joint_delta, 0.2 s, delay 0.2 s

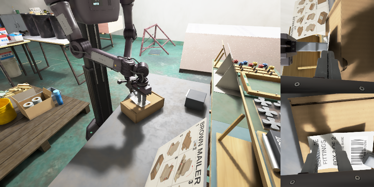R joints 16 -5 -25 64 -19 -80 -42, 473 -23 87, -1 0 -100, -100 7 1, 28. L joints -10 14 -50 66 26 28 107, 397 4 88, 87 -47 -16, -14 8 -99, 0. Torso joints 939. Base. Camera 951 -504 605, -59 58 -56, 70 71 0

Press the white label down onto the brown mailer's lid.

R501506489491507517503499 L501502500500498513504512 B500500500
